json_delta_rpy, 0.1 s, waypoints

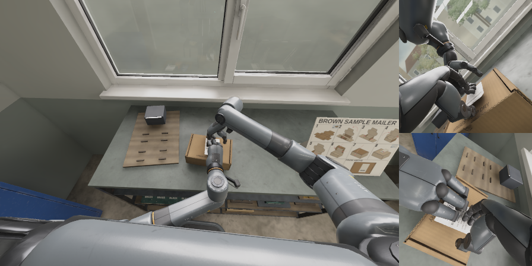R 526 -59 966, -12 -36 -93, 17 91 -38, 44, tips 17 17 123, 26 77 125, 6 77 124, -15 79 121. L 465 -33 971, 59 17 -79, -80 5 -59, 38, tips 18 -16 123, 26 -70 125, 6 -70 124, -15 -70 121. Base. Head 5 52. Camera 123 6 1544, 61 5 -79, 9 -100 0

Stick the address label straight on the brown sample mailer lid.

{"right": {"position": {"x": -0.6, "y": -1.8, "z": -6.7}, "rotation": {"roll": -0.7, "pitch": 0.4, "yaw": 0.0}, "grip": 0.55, "index": {"index_x": 0.8, "index_y": 8.2, "index_z": 0.6}, "middle": {"middle_x": 0.0, "middle_y": 8.5, "middle_z": 1.7}, "ring": {"ring_x": 0.2, "ring_y": 0.1, "ring_z": -0.3}}, "left": {"position": {"x": -0.9, "y": -0.2, "z": 0.1}, "rotation": {"roll": 0.0, "pitch": 0.3, "yaw": 0.0}, "grip": 0.41, "thumb": {"thumb_x": -0.6, "thumb_y": 0.2, "thumb_z": 0.0}, "index": {"index_x": 0.4, "index_y": -0.1, "index_z": 0.0}, "middle": {"middle_x": 0.0, "middle_y": 0.1, "middle_z": 0.4}, "ring": {"ring_x": -0.2, "ring_y": -0.2, "ring_z": 0.0}}, "base": {"forward": -0.1, "left": 0.0, "turn_left": 0.0}}
